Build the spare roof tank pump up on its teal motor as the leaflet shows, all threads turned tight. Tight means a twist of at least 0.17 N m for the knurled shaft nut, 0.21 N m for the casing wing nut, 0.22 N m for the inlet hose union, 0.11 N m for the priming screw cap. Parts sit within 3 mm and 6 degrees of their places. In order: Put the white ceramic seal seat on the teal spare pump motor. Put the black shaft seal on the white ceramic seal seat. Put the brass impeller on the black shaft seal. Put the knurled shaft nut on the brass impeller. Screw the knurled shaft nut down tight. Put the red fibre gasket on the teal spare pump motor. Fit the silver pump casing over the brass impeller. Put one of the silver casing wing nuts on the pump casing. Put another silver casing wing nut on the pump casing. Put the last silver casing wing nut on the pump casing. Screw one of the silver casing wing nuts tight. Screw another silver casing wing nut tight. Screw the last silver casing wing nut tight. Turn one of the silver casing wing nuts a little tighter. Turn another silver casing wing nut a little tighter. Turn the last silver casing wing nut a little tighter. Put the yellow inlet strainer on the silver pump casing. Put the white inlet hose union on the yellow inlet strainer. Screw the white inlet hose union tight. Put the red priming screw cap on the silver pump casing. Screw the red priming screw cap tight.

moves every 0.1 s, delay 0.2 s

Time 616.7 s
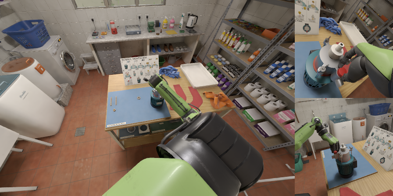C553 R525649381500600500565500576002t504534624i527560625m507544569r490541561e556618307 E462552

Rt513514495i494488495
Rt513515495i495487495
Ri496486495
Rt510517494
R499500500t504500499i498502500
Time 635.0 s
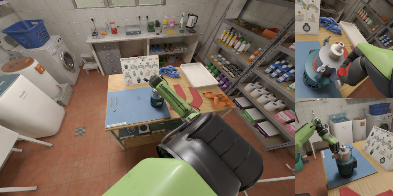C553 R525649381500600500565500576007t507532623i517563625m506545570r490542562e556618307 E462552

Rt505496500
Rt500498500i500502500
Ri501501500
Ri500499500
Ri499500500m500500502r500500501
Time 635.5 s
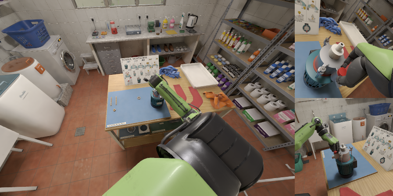C553 R525649381500600500566500576016t517525624i515568625m506545570r490542562e556618307 E462552

Rt498500500i499500500r500499504
Rm500500502
Rt499504500i500496500m500499503r500499503
hold
Ri500495500
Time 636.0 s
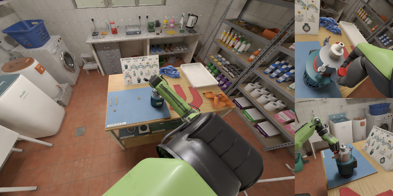C553 R525649381500600500566500575017t515524624i515569625m506544572r490541565e556618307 E462552

Rt500503500i501495500
Rt500503500i501500500
Rt500499500i500498499
Rt500505499i500493498m500500499r500500499
Rt501510497i501487496m500500497r500500497
Rt501513496i502485496
Rm500500497r500500497
Rm500500497r500500497
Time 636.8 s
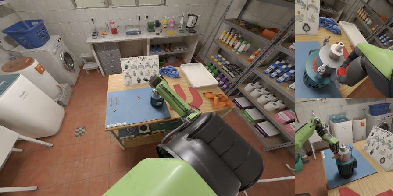C553 R525649381500600500566500576010t515529624i515564625m506543573r490540565e556618307 E462552

Rm500500497
Rm500500497r500500497
Rm500500497
Rm500500497r500501497
hold
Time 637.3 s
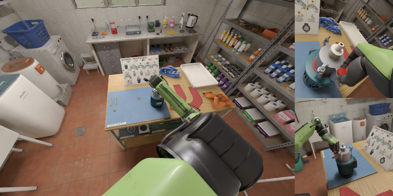C553 R525649381500600500566500576009t515529624i515564625m507544568r490541560e556618307 E462552

Rm500500497r500501498
hold
Rm500501498r500501499
hold
hold
hold
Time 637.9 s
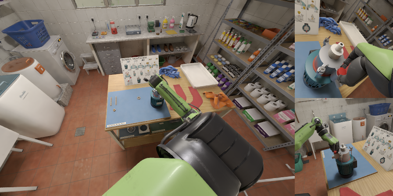C553 R525649381500600500566500576010t515529624i515564625m507545563r490542556e556618307 E462552

hold
Rt501510497i502490497m500500501r500500501
Rt500497500i500503500m500500502r500499502
Rt499495500i501505500m500500503
Rt494497500i505503500r500499502
Rt489501500i511499500m500500502r500500502
Rt486506500i513495500m500500502r500500502
Rt489508500i510493500r500500502
Rt497509500i503491499m500500502
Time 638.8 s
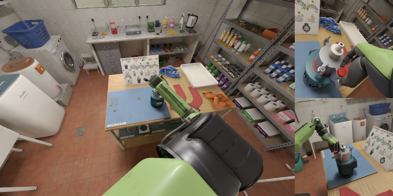C553 R525649381500600500566500576014t507527624i524567625m507545566r490541560e556618307 E462552

Rt506512499i496488497r500500501
Rt511514498i492485496r500500501
Rt513509499i493489497
Ri494489496
Rt513509498i495489495m500500501
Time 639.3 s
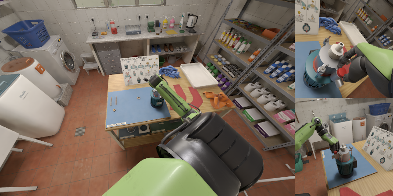C553 R525649381500600500566500576001t502536624i528558625m507545569r490541562e556618307 E462552

Ri495489495
Rt514510497i494489495r500500501
Rt515511497
Rt515511496i494488495
Rt516512496
Ri496488495
Rt510497501i498503500
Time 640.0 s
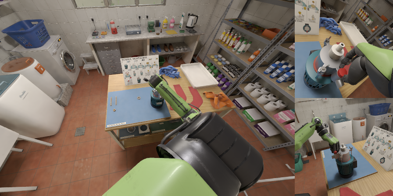C553 R525649381500600500565500576004t503534623i522560625m507545569r490541563e556618307 E462552

Rt510494501i499506500
Rt508494501i500506500
Rt500497500i503503500
Rt493500500i507499500
Rt489504500i510496500
